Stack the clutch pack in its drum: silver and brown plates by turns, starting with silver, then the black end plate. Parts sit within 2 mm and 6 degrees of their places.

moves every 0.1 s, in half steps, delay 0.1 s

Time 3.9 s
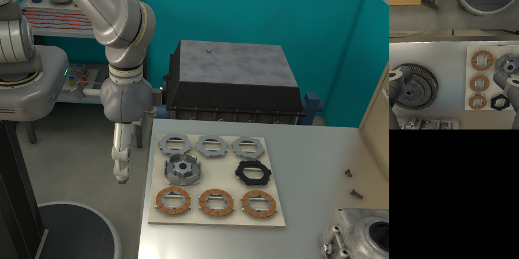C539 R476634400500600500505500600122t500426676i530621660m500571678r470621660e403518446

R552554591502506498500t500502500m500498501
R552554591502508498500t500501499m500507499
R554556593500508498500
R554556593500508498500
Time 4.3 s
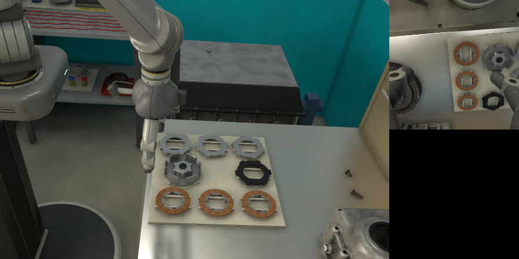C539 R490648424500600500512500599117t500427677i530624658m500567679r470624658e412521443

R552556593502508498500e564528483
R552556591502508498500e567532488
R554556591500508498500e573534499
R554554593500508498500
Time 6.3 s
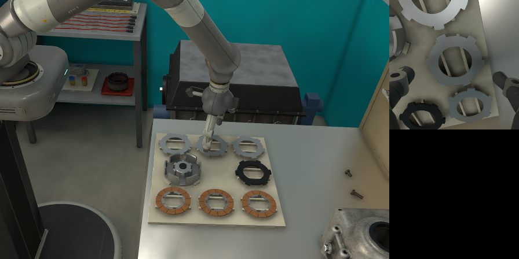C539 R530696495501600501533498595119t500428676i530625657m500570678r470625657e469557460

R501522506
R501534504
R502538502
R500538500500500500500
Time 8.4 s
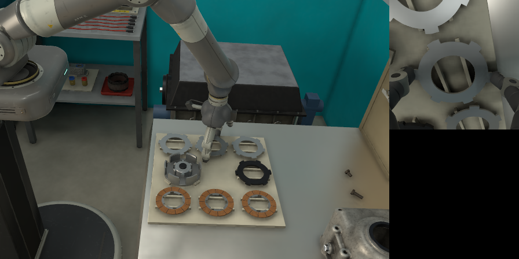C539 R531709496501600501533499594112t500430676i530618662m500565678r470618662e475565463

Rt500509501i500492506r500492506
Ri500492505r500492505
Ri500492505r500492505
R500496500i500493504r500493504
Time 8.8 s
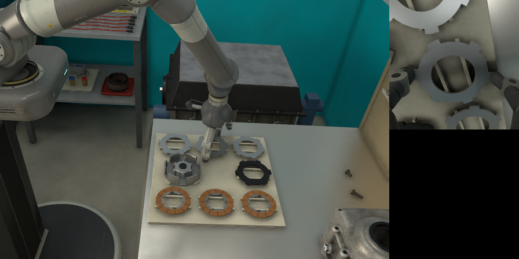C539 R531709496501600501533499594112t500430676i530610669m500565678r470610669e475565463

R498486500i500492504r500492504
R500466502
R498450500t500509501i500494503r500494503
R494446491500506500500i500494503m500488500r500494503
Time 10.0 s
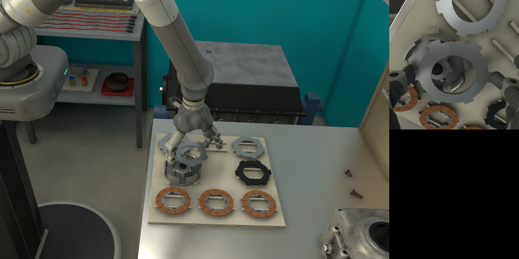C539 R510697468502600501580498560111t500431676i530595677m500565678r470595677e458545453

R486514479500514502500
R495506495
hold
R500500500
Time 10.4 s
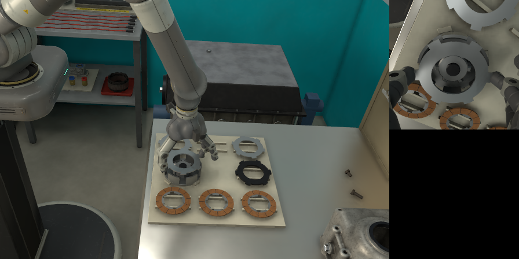C539 R507699464501600501586499551111t500431676i530595677m500565678r470595677e458545451

hold
hold
R500504500500500498500
R498508500
R498512500502500498500
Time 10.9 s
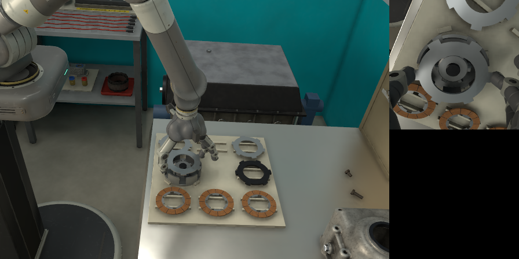C539 R507700464501600501586498552111t500431676i530595677m500565678r470595677e458545451

R500514500
R500516500
R500516502
R500516502
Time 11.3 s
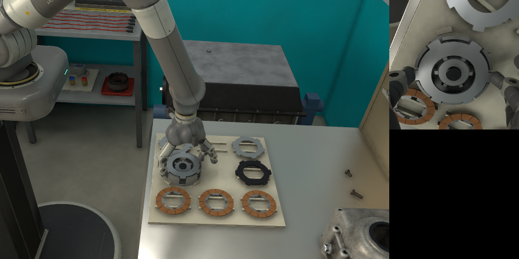C539 R506703464502600502586498552111t500431676i530595677m500565678r470595677e459547450

R500516500
R500514500
R500514498t500506501m500491501
Rt500502500m500497500
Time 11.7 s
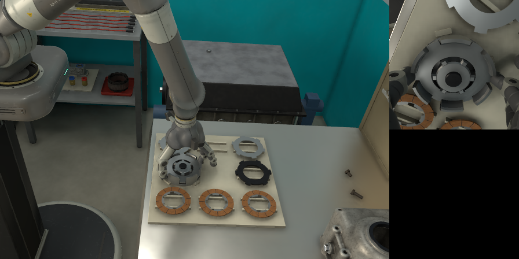C539 R507707464502600502586498552111t500431676i530595677m500565678r470595677e462550451

R500502500t500499500m500501500
Rt500498500m500502500
Rt500496501m500503500
hold
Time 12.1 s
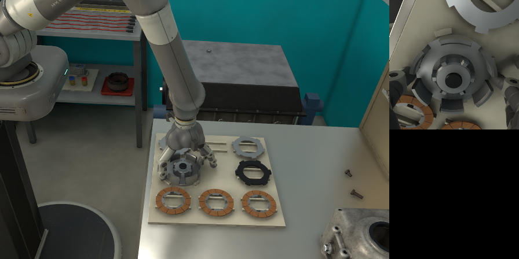C539 R507708464502600502586498552115t500429676i530595677m500567678r470595677e462550451

hold
hold
Rt500499500
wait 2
R500490500
R500476500t500496499i500530480m500495500r500530480
R500458500t500504499m500494500
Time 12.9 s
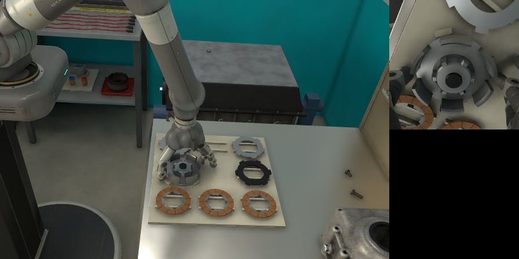C539 R507707464502600502586498552119t500426677i530595677m500569678r470595677e462550451

R503446496500502500500m500494500
R518454489500512500500
R536470480500524502500t500503500
R563488467500538502500t500503500
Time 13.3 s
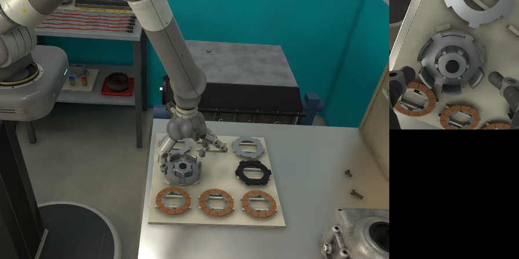C539 R508697463503600501588497548110t500429676i530624657m500563678r470624657e456544450

R584498455500552500500t500506499
R597500449500560500500t500499500i500499501m500495501r500499501
R601500448500564500500t500502500i500501500m500500501r500501500
R601500448500564500500i500500501m500497500r500500501
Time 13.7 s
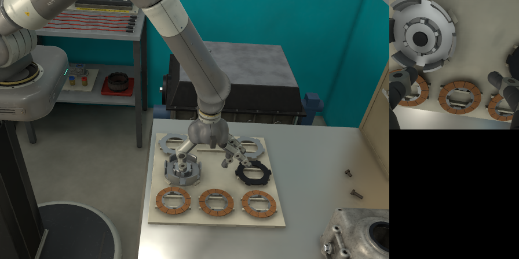C539 R522696455502600501598498519106t500433676i530624657m500562678r470624657e462550449

R602500446498564500500t500504500i500501500m500502500r500501500
R600500445498562500500
R597502447498560498500
R586512455498552498500
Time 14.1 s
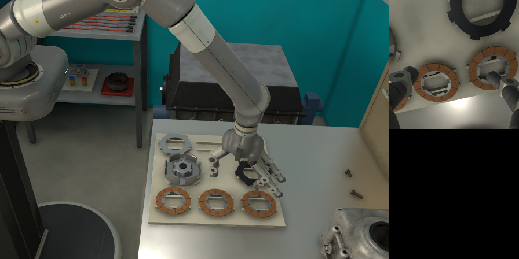C539 R548695442500600500593500464103t500435676i530624657m500561678r470624657e472564450

R567522466498542498500
R542522479498526498500
R520518490498510498500
hold
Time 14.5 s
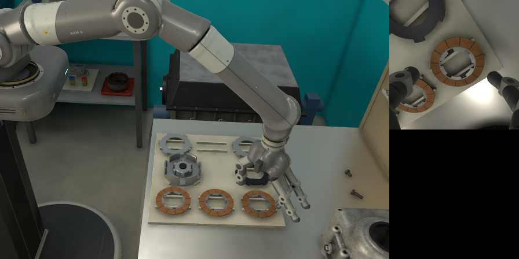C539 R563699434500600499577500436103t500435676i530625657m500562678r470625657e479580451

R500504498500500498500
hold
hold
R500508502
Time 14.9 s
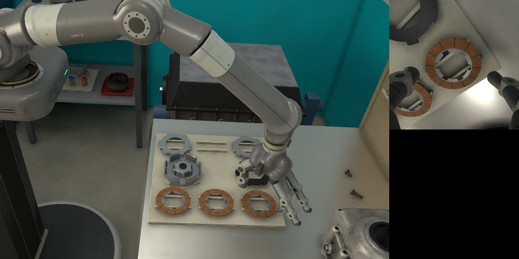C539 R563701433501600499576499435103t500435676i530625657m500562678r470625657e479581450

R500520502500502500500
R502532502
R502536500
R500530500
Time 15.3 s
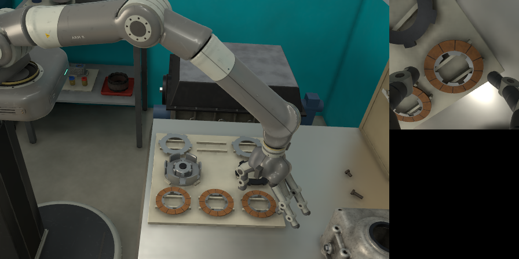C539 R564705434501600499575499434103t500435676i530625657m500562678r470625657e480584450

R500520500
R498512500
hold
Rt500504500m500496500
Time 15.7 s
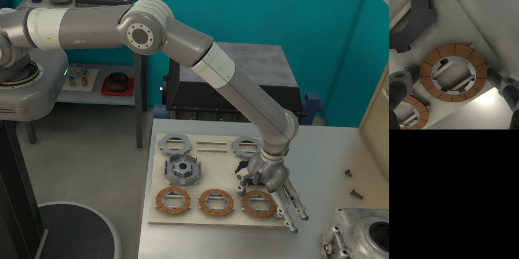C539 R564709434501600499575499434103t500435676i530625657m500562678r470625657e481587450

hold
Rt500505500
Rm500495500
hold
Rt500499500m500499500
Rt500503500i500498502m500495500r500498502
Rt500505500i500493506m500492500r500493506
Ri500493506
Rt500506500i500492506m500492500r500492506
Ri500492506m500492500r500492506
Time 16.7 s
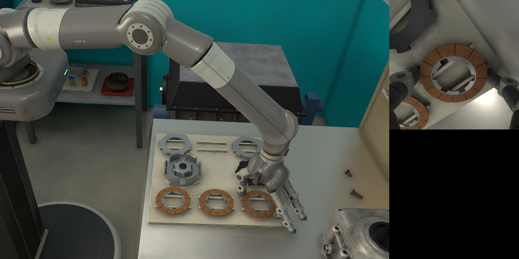C539 R564709434501600499575499434099t500437676i530620661m500559678r470620661e481587450

R500502500t500506500i500492506r500492506
Ri500492505r500492505
Ri500492505m500491500r500492505
hold
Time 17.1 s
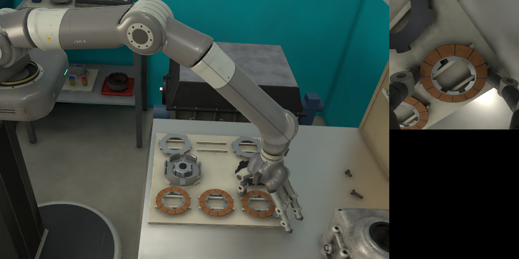C539 R564709434501600499575499434098t500438676i530612667m500559678r470612667e481588450

Rt500506500i500493504r500493504
hold
R500498500
R500490500
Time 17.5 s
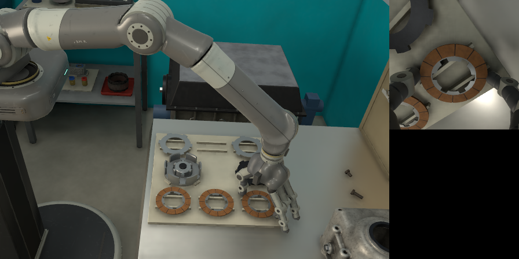C539 R564709434501600499575499434098t500438675i530602673m500559678r470602673e481588450

R500474500
R498456500
R493450503500496500500
R489450506500492500500
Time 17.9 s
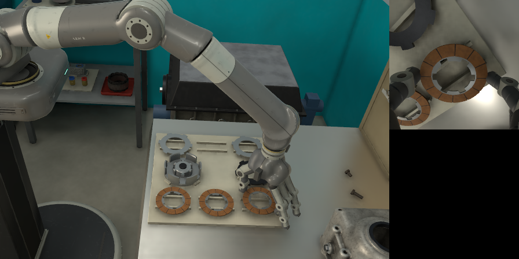C539 R564704434501600499575499434097t500438675i530601673m500559678r470601673e480584450

R470462517500482500500e477444494
R442476530500464500500
R417488543500448502500
R398496554500438502500
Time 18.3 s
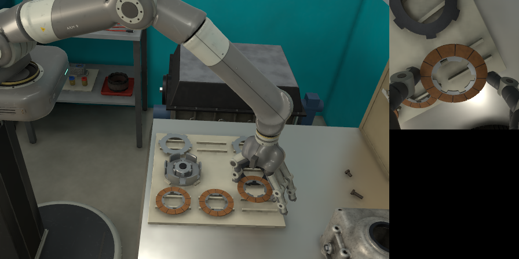C539 R559696436502600499582498443097t500438675i530601673m500559678r470601673e475570450

R389500559500432502500
R387500560502430502500
R387500560502430502500
R387500558500432502500
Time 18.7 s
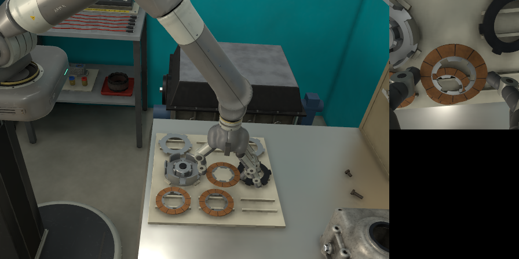C539 R533696450502600500600498496097t500438675i530601673m500559678r470601673e465554450

R396506554500438502500
R414514545502448502500
R439518531502462502500
R469516515500480502500
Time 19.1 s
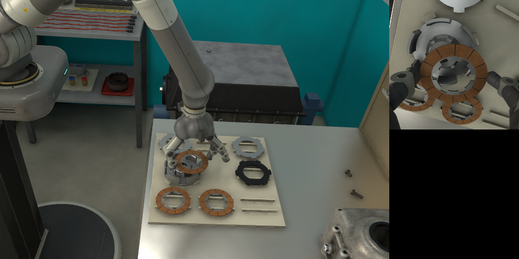C539 R513696461502600500592498538097t500438675i530601673m500559678r470601673e457544452

R486512508
R495506503502500502500
hold
hold
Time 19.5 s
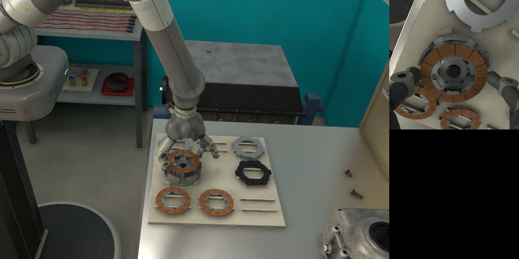C539 R506700464501600501586498551097t500438675i530601673m500559678r470601673e457544452

hold
R502504498498500500500
R502510498496500499500
R500514500
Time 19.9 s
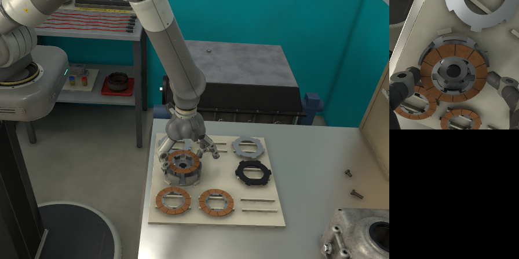C539 R506700464501600501586499551097t500438675i530601673m500559678r470601673e458545452

R500518500
R498518498
R498518500
R500518502
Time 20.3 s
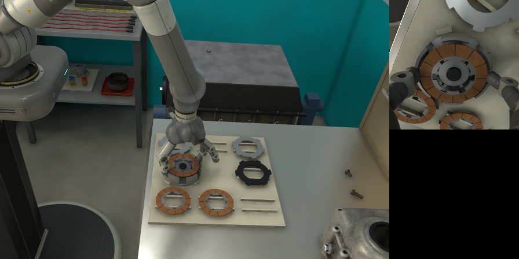C539 R506703464501600499586499551097t500438675i530601673m500559678r470601673e460547454

R502518500t500504500m500493500
R500512500t500502500m500498500
Rt500499500m500501500
Rt500498500m500503500
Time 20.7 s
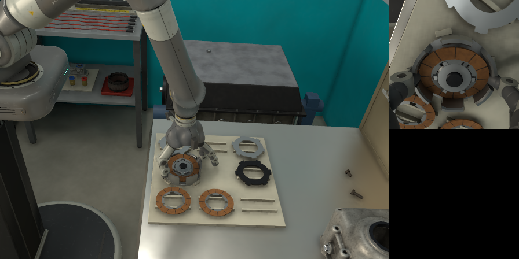C539 R506707464501600499586499551097t500438675i530601673m500558678r470601673e462549454

Rt500496500m500505500
Rt500496500m500504500
Rt500496500m500503500
Rt500498500i500504498m500502500r500504498
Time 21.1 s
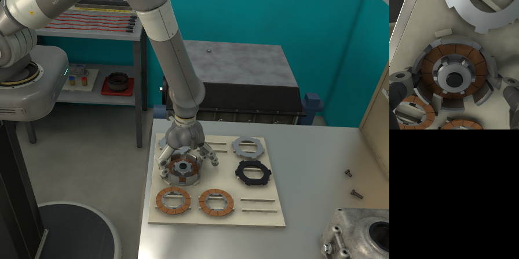C539 R506707464501600499586499551104t500435675i530601673m500562678r470601673e462549454

Rt500499500i500514492r500514492
Ri500516490r500516490
Rt500501500i500513490r500514490
Ri500510492r500506495
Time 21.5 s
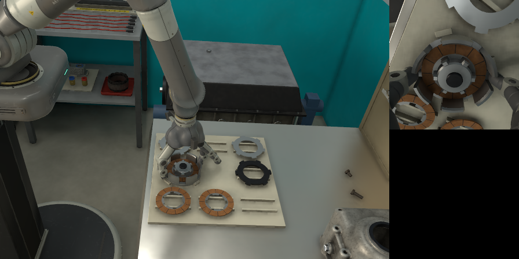C539 R506707464501600499586499551107t500434675i530614666m500564678r470614666e462549454

Ri500510492r500505496
Rt500500501r500505496
Ri500504496r500505496
Rr500505495
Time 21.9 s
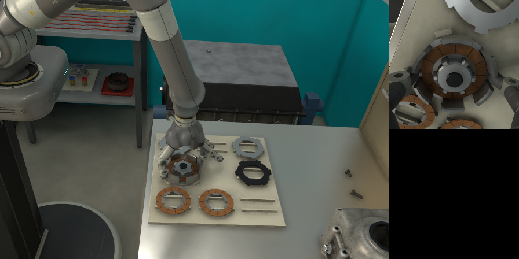C539 R506707464501600499586499551106t500434676i530623658m500564678r470619662e462549454

hold
Rt500500499r500504496
Rr500503497
R500498500r500503497
R500490500
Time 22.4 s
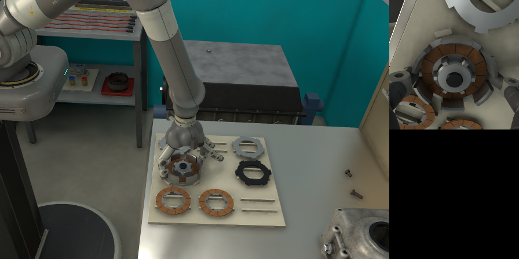C539 R506707464501600499586499551107t500434676i530624657m500564678r470620661e462549454

R500478500t500496500m500504500r500503497
R500462500500498500500t500494500m500506500r500503497
R497452506r500503497
R493458525500490500500r500503497
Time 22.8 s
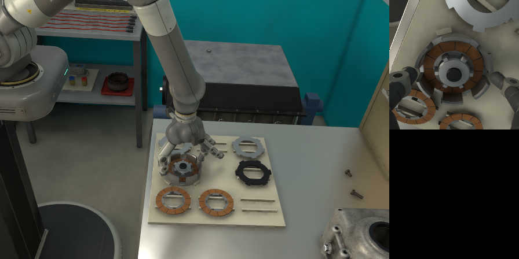C539 R506702464502600499586499551113t500431676i530624657m500567678r470618663e459546454

R489472551500480500500
R482488584502468502500r500505496
R475498611502460502500r500506495
R476512607500462500500e514506545
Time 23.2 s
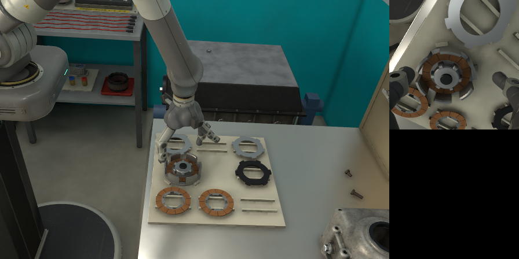C539 R504696475501600500577499563118t500429676i530624657m500569678r470616665e456541458

R479522590500466500500r500505496e521514539
R486524554502478500500r500505496e519516528
R495518526502490500500r500505496
Rr500503497
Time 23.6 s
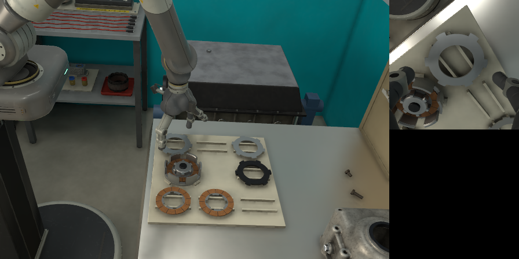C539 R500699494501600500560499580118t500428676i530624657m500570678r470620661e459543467

R500502500
hold
hold
R500510500
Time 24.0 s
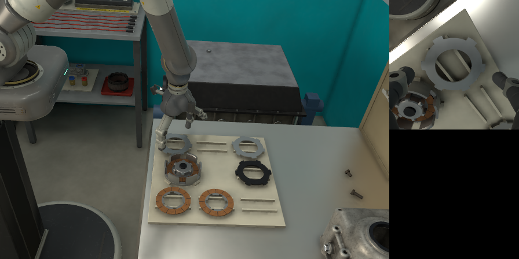C539 R499701495501600501559499581118t500428676i530624657m500570678r470624657e460544468

R500522500
R500530500
R500534500
R500528500
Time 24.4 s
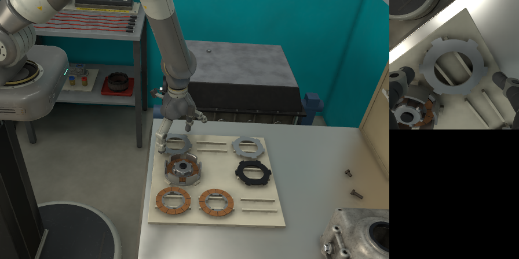C539 R499704495501600501559499581118t500428676i530624657m500570678r470624657e463547469

R500522498
R500512500
hold
Rt500506500m500494500
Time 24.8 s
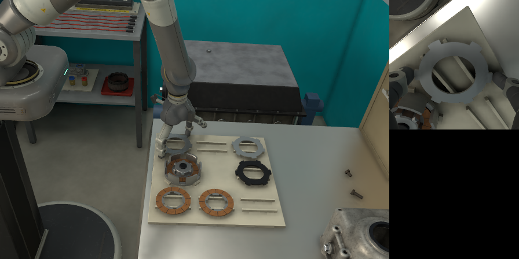C539 R499709495501600501559499581119t500428675i530624657m500570678r470624657e465550471

hold
Rm500494501
Rm500498501
Rt500502501m500495501
Rt500505502i500496504m500490501r500496504
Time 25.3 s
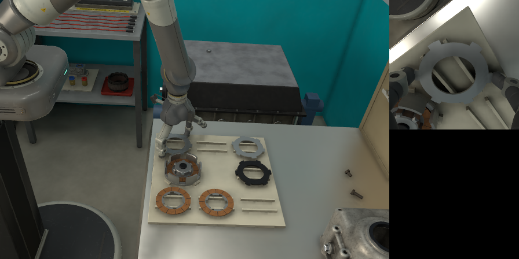C539 R499709495501600501559499581113t500430675i530624657m500567678r470624657e465550471

Rt500507502i500493506m500486501r500493506
Ri500493506r500493506
Rt500508501i500492506r500492506
Ri500492506r500492506
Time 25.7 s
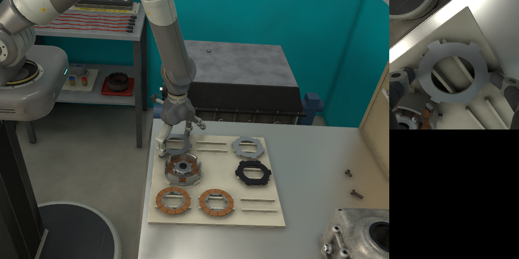C539 R499709495501600501559499581112t500430676i530618663m500565678r470618663e465550471

Ri500492506r500492506
Ri500492505r500492505
Ri500492505r500492505
R498498500i500493504r500493504
